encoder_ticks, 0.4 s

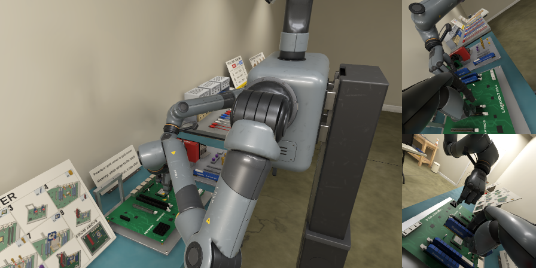R joints 31 51 -48 108 93 -56 -49, 469 -67 110, -7 17 -98, 1 99 17, 0, tips 17 39 122, 24 57 125, 6 56 124, -14 43 56. L joints 2 35 -36 129 43 -72 -19, 400 58 113, -1 0 -100, -35 94 1, 0, tips 16 -36 124, 24 -57 125, 6 -44 75, -13 -40 67. Torso joints 780. Base. Camera -32 741 702, 37 -83 -43, -91 -41 0
2404,2633,1502,3271,3112,1410,1490,0,17,39,122,24,57,125,6,56,124,-14,43,56,2076,2445,1641,3515,2532,1233,1833,0,16,-36,124,24,-57,125,6,-44,75,-13,-40,67,780,0,0,2048

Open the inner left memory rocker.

2403,2632,1502,3270,3111,1411,1489,0,20,61,113,23,43,119,6,45,119,-14,43,56,2061,2422,1608,3438,2521,1296,1765,0,16,-36,124,24,-57,126,6,-44,76,-13,-40,67,781,0,0,2048
